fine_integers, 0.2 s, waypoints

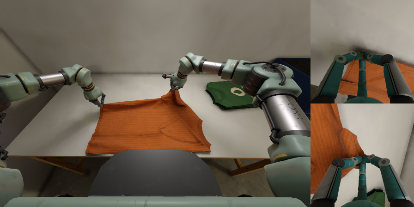R 662 -121 920, 33 16 -93, 82 -54 19, 2, tips 0 -9 144, 8 4 144, -8 5 144. L 563 359 869, 9 0 -100, 86 -50 8, 2, tips 0 10 143, 7 -3 143, -7 -4 143. Base. Head 0 48. Camera 106 1 1389, 67 0 -75, 0 -100 0
66192,-12089,91986,26801,14945,5772,213,0,-892,14385,792,356,14377,-793,539,14413,56345,35891,86947,26801,15485,1205,168,0,1041,14343,718,-286,14311,-737,-398,14316,0,0,0,8,8365

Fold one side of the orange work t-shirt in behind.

64106,-12431,93047,26958,14728,5446,1176,0,810,13289,-1468,-811,12681,1513,-859,12612,55684,35872,87182,26715,15435,1415,943,0,-549,13351,-1459,774,12713,1466,882,12615,3,-17,-1,-8,8359
